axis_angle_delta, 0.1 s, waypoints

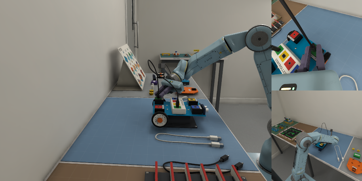R 593 -37 101, 64 63 -44, 70 -72 0, 16. Base. Camera 610 837 376, 9 -95 -29, -100 -9 -1

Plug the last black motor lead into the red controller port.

position: -0.7 -0.5 0.6; rotation: -0.46 0.48 0.74 0.3
